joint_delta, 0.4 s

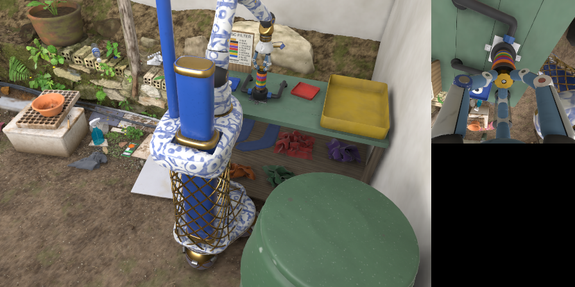R joints -3 21 -25 114 11 48 163, 446 -127 191, 0 -1 -100, -98 20 0, 25, tips 0 -19 146, 18 12 146, -19 10 147. Torso joints 568. Base. Camera -1115 -417 1041, 70 25 -66, 33 -94 0

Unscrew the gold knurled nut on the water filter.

R545493556499467499227485t500520489i475485483m527485482 B500500500
